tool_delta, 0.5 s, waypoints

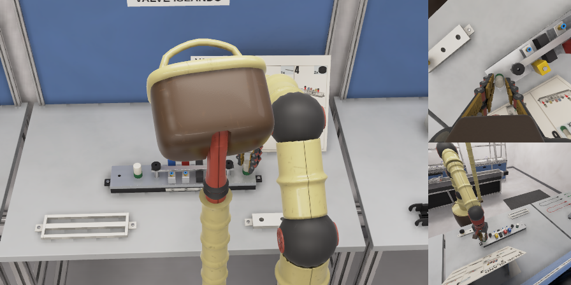R 111 1306 1200, -1 100 0, -86 -1 50, 28. Base. Camera 1386, 1 72 70, 100 -1 0

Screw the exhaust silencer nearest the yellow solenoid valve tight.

R500500499500500450487 B500500500
